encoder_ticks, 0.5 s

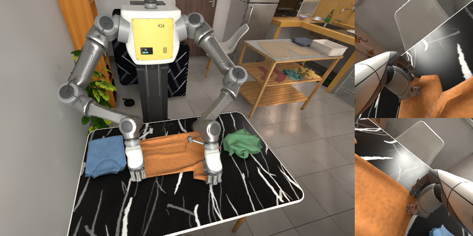R joints 41 38 -65 96 18 -66 72, 674 -154 751, 0 0 -100, 100 0 0, 26, tips 15 30 134, 25 72 136, 6 72 135, -11 73 131. L joints 55 35 -77 78 29 -54 74, 757 141 750, 0 0 -100, -100 0 0, 26, tips 15 -30 134, 25 -72 135, 6 -72 135, -11 -72 131. Torso joints 718. Base. Camera 1094 -113 1461, -71 20 -67, 23 97 4
2516,2483,1314,3143,2254,1293,2871,26,15,30,134,25,72,136,6,72,135,-11,73,131,2678,2441,1174,2936,2375,1430,2895,26,15,-30,134,25,-72,135,6,-72,135,-11,-72,131,718,0,0,2048

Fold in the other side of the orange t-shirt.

2512,2479,1312,3133,2249,1301,2871,25,16,30,134,25,71,135,6,71,135,-11,72,131,2674,2435,1174,2924,2372,1438,2893,26,15,-30,134,25,-72,136,6,-71,135,-11,-72,131,717,0,0,2048
